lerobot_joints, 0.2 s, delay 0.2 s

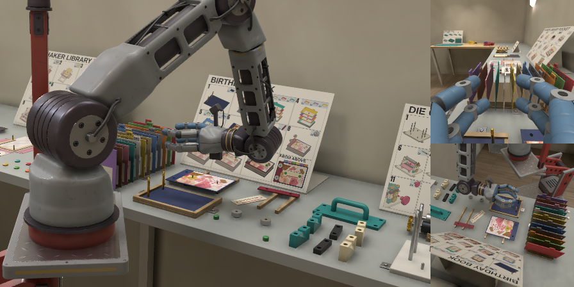R joints -31 50 110 69 91 -73, 532 420 158, -78 62 -10, 62 78 2, 48, tips 18 -37 147, 18 26 147, -18 26 147, -18 -26 147. Torso joints 403. Base. Camera 326 -1056 557, 20 94 -27, 98 -19 6
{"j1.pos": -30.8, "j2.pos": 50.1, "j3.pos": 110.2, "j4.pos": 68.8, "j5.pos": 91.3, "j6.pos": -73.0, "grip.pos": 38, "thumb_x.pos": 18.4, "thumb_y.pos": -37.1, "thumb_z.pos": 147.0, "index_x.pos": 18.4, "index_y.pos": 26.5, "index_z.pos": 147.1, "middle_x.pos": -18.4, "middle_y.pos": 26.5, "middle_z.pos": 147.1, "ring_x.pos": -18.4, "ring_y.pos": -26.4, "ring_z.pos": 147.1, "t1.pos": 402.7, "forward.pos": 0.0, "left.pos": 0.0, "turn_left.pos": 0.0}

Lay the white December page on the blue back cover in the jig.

{"j1.pos": -35.9, "j2.pos": 56.3, "j3.pos": 110.3, "j4.pos": 76.2, "j5.pos": 89.8, "j6.pos": -77.6, "grip.pos": 16, "thumb_x.pos": 18.4, "thumb_y.pos": -19.8, "thumb_z.pos": 146.1, "index_x.pos": 18.4, "index_y.pos": 14.5, "index_z.pos": 147.1, "middle_x.pos": -18.4, "middle_y.pos": 14.5, "middle_z.pos": 147.1, "ring_x.pos": -18.4, "ring_y.pos": -14.4, "ring_z.pos": 147.1, "t1.pos": 402.8, "forward.pos": -0.1, "left.pos": 0.2, "turn_left.pos": 0.0}
